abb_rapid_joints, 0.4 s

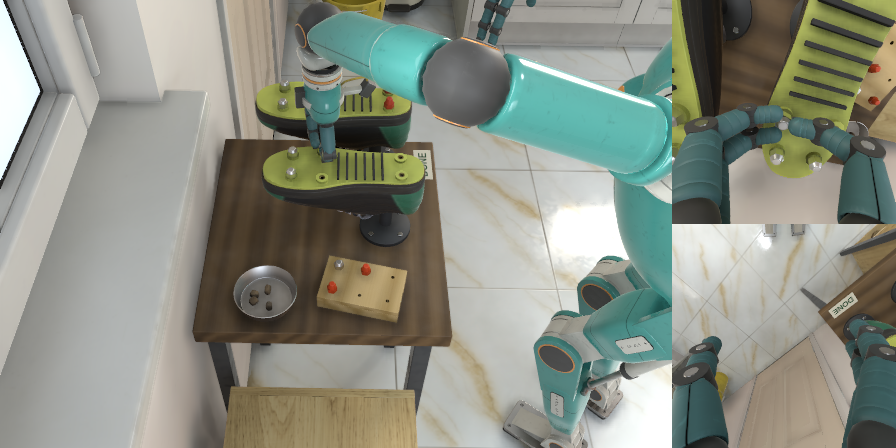R joints 115 44 -64 104 103 -100 -2, 420 -16 260, 0 0 -100, 0 100 0, 126, tips 0 -75 146, 12 74 147, -12 74 147. L joints -45 139 51 84 -59 69 162, 513 381 165, 0 0 -100, -79 61 0, 5, tips 0 13 129, 12 -9 131, -12 -9 131. Torso joints 425. Base. Camera -37 994 971, 41 -48 -77, -76 -65 1
T_ROB_R: MoveAbsJ [115.4,43.7,-64.4,104.0,103.3,-99.6,-2.2], vmax, fine, tool0;
T_ROB_R: g_MoveTo 126.1;
T_ROB_R: Set_thumb [0.0,-74.9,145.6];
T_ROB_R: Set_index [11.5,73.6,146.7];
T_ROB_R: Set_middle [-11.5,73.6,146.7];
T_ROB_L: MoveAbsJ [-44.6,139.4,50.7,83.6,-58.7,68.5,162.2], vmax, fine, tool0;
T_ROB_L: g_MoveTo 4.7;
T_ROB_L: Set_thumb [0.0,12.7,129.5];
T_ROB_L: Set_index [11.5,-9.2,130.9];
T_ROB_L: Set_middle [-11.5,-9.0,130.9];
Set_torso [424.6];
Set_base [0.0,0.0,0.0];

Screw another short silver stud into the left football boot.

T_ROB_R: MoveAbsJ [115.4,43.7,-64.5,104.0,103.3,-99.5,-2.2], vmax, fine, tool0;
T_ROB_L: MoveAbsJ [-47.4,138.3,54.8,83.5,-61.1,69.8,118.1], vmax, fine, tool0;
T_ROB_L: g_MoveTo 0.0;
T_ROB_L: Set_thumb [0.0,5.4,125.3];
T_ROB_L: Set_index [11.5,-4.0,128.2];
T_ROB_L: Set_middle [-11.5,-3.0,127.2];
Set_base [-0.1,-0.1,0.0];
